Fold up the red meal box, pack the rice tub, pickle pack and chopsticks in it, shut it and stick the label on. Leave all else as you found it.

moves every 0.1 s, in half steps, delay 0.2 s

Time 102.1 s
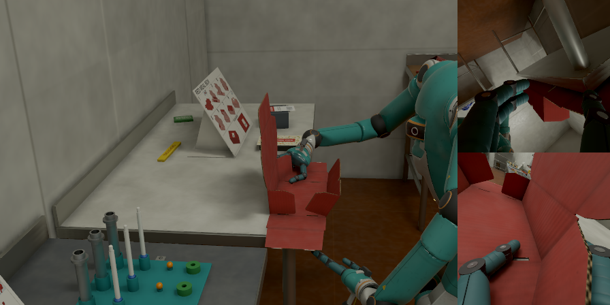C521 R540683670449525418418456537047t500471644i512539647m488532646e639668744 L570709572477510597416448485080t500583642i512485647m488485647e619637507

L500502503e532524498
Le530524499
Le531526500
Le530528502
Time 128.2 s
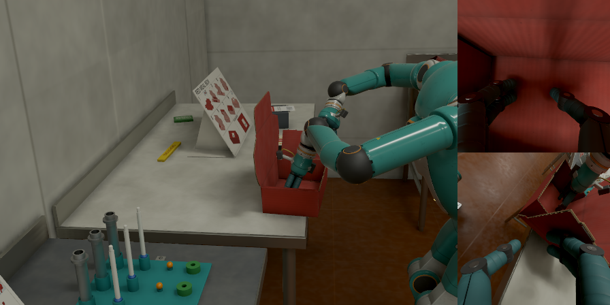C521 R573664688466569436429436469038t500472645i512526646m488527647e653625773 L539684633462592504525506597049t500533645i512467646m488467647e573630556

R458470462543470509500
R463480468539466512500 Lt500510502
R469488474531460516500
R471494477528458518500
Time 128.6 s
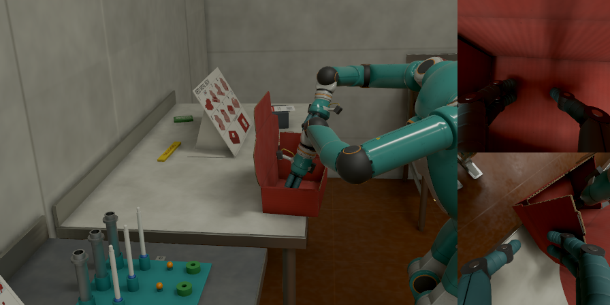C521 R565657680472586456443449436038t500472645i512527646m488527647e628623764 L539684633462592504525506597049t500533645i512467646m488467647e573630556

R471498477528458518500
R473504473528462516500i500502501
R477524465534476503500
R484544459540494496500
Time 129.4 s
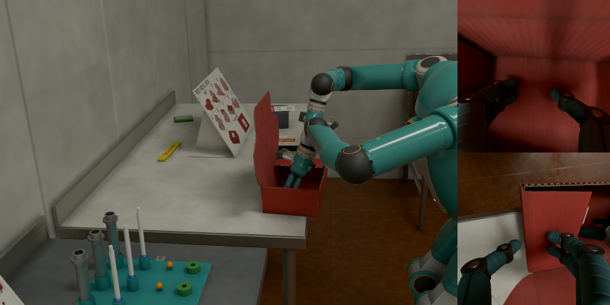C521 R556663669474596491478485404038t500472645i512528647m488527647e602620741 L539684633462592504525506597049t500533645i512467646m488467647e573630556

R489554499510504510500
R487554503509504514500
R487554503508502516500i500498500
R487550503508502516500i500497499 Lm500496500
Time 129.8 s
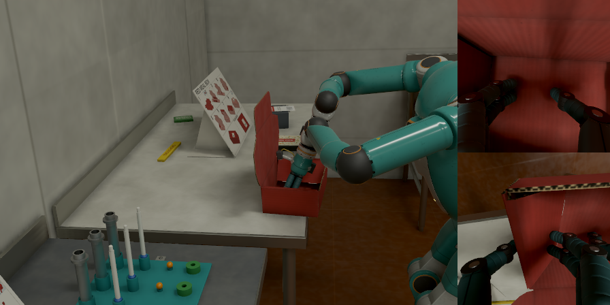C521 R554675668467594509473500404040t500472645i512531647m488527647e597623733 L539684633462592504525506597049t500533645i512467646m488467647e573630556

R491532505i500496499
Ri500495499
hold
Ri500495500
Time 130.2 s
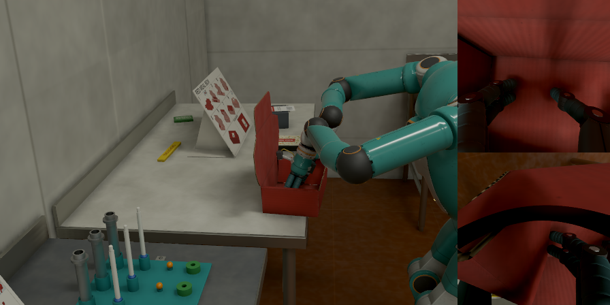C521 R553683668459590514472502404040t500472645i512530647m488527647e598628731 L539684633462592504525506597050t500533645i512467646m488465647e573630556

R497502503501500502500t500504500i500499500m500496500 Lm500500501
R498502504501500504500m500495500 L499526498
R497500505501498507500t500505500i500501500 L499528498m500501500
R495500507502498509500t500505500m500500499 Lm500501500
R496498508503500510500t500502500
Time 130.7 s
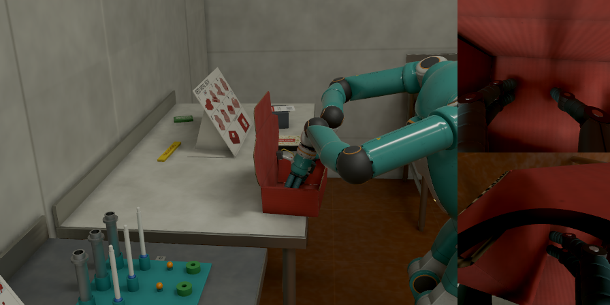C521 R553682669457589514472502404036t500474645i512530647m488526647e598628732 L539684633462592504525506597051t500533645i512467646m488465647e573630556

R498498507502500512500t500508497i500491498m500491497 Lm500502500
R498500507500500510500t500518493i500482496m500482496 Lm500503500
R496500508502500509500t500525488i500476493m500477493
R497498505503498510500t500521490i500482495 Lm500504500
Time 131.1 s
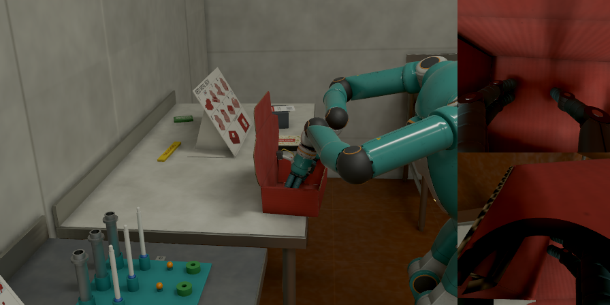C521 R552682670450585515473501404033t500478645i512531647m488526646e599628733 L539685633462592504525506597051t500533645i512467646m488464647e573630556

R495496507502498512500t500522489i500481494m500480493
R497494505502500512500t500522490m500480493 Lm500504500
R497492505502500512500 Lt500509502m500504500
R497492503500498510500t500520491i500488497m500482494 Lm500504500
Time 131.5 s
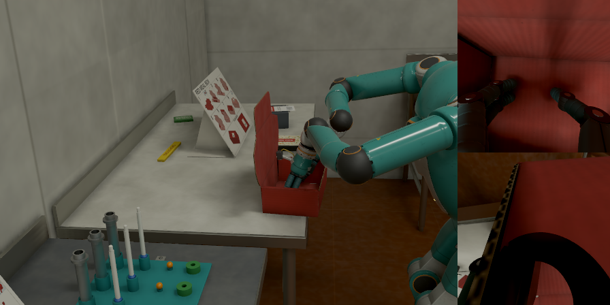C521 R552682671445582515474501403018t500485643i512522645m488518645e600629735 L539685633462592504525506597051t500534645i512467646m488465647e573630556

R497494497t500518491i500491497 Lm500505500
R497494497500500503500t500518491i500490497 Lt500508502
R497494497t500519490i500488496m500484493
Rt500520490
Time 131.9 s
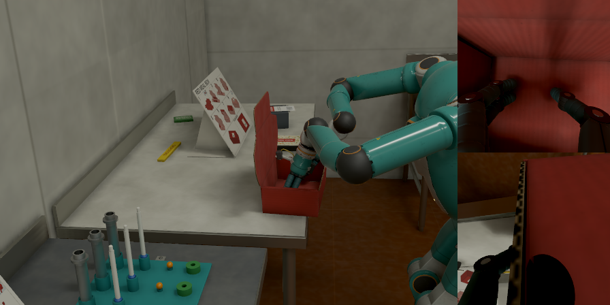C521 R552681673439577516475500403004t500491642i512512643m488512645e601630736 L539684633462592504525506597050t500534645i512467646m488466647e573630556

R497496497t500518491i500490496m500485494
R499504498501500504500t500514493i500493497m500488495
R500514500502500509500t500512495i500495498m500490497
R500524500503500510500t500510496i500496499m500492497
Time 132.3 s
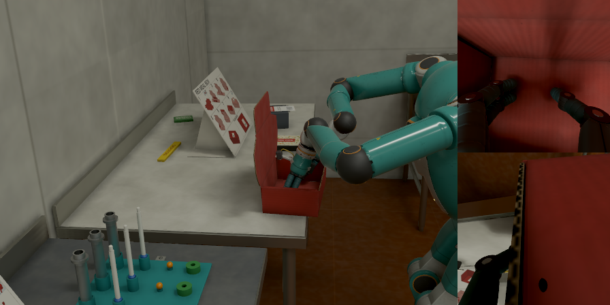C521 R552681673438577516474499403004t500490643i512511644m488511645e601630736 L539684633462592504525506597050t500534645i512467646m488467647e573630556

R501530502502500509500t500508496i500497499m500493497 Lt500507502
R501532502502500506500i500498500
Rt500508496m500493497
Rt500508497i500499500
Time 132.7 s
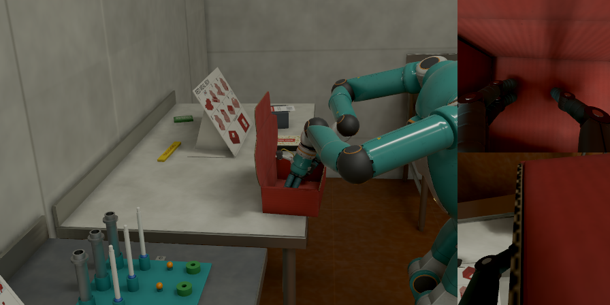C521 R552681672434573516474498403005t500490643i512511644m488512646e601631736 L539684633461592504524506597050t500534645i512467646m488467647e573630556

Rt500507497m500494498 Lt500507502
Rt500505498i500499500m500496498
R501528504t500502499m500498499
R500524503t500499500i500501500m500501500e500508497
R500520503t500498500i500502500m500502500
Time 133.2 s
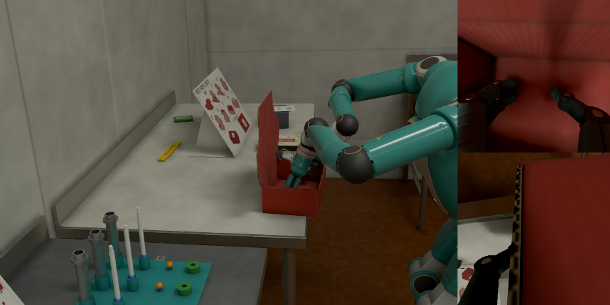C521 R552682672435574516474498403005t500489643i512512644m488512645e601631736 L539684633461592504524506597049t500534645i512467646m488467647e573630556

R500518503t500497500i500504500m500504500 Lt500506502
R501514504t500496500i500505500m500505500
R503512503t500485501i500514502m500514501
R501508502t500477502i500522502m500521501
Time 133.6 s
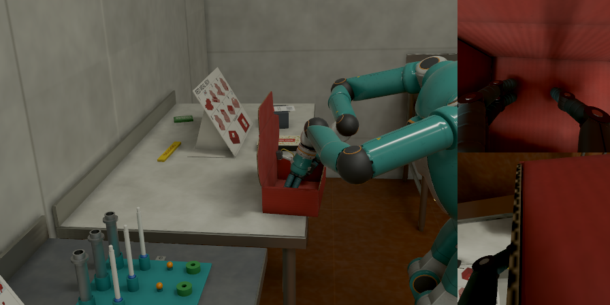C521 R552682672435574516474498403009t500487644i512513644m488513646e601630736 L539684633461592504524506597049t500534645i512467646m488467647e573630556

R501504502t500474502i500526502m500525501
R503494500i500518501
R507476499t500490500
R516438497
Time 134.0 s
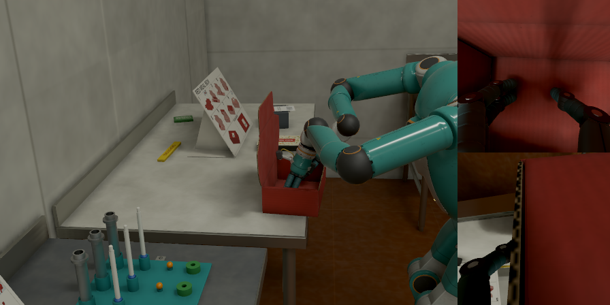C521 R552681673433573517474499403049t500466646i512533646m488532647e601630736 L539684633461592504524506597049t500533645i512467646m488467647e573630556

R524408498500500500500 L503526497495500497500m500503500
R528408516492504491500t500499500i500501500e502444522 L506514508502500493500
R528426544485512479500 L510500518512502490500
R526448579473520467500 L514486527518504488500
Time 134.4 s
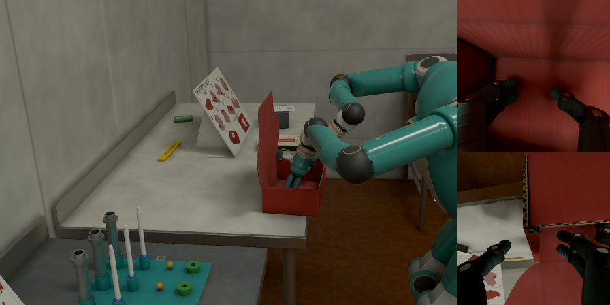C521 R556668672432572517475499403068t500457646i512542647m488542647e600624736 L539684633462592504525506597049t500533646i512467646m488467647e573630556

R525466606466524458500 L510478528519502492500t500498499m500505500
R525474619462526454500 L493484529512494508500t500496498m500500499
R523476610462524456500 L480500529501486523500t500495498m500498500
R513486567476516473500 L474508531497480531500
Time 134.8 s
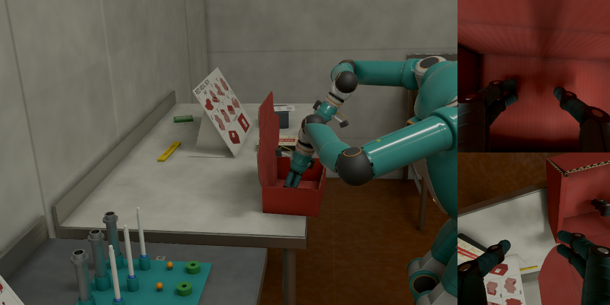C521 R562655687452587510461489409069t500456646i512542647m488543647e611614752 L541681638468594516526493596054t500539647i512467646m488469647e573630555

R505498522491506489500 L469510528495478532500
L459510523496484524500
R499502498500500500500 L448506519497488515500
L439502514499492508500
